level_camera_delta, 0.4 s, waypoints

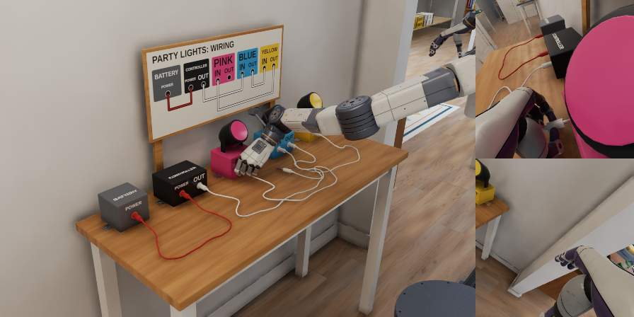R 848 408 1854, 0 100 0, -74 0 67, 96, tips 15 -12 123, 21 106 124, 4 106 125, -13 107 122, -28 104 102. L 23 694 1351, -27 93 24, 60 -3 80, 1, tips 16 -35 106, 19 -57 107, 7 -45 63, -11 -43 56, -22 -42 51. Base. Camera 1519, 0 43 90, 100 -1 0

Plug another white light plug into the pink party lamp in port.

R499500501500500500500 L486500514500498501499t504482490i504517489m500500500r500500500l500500500 B500501500
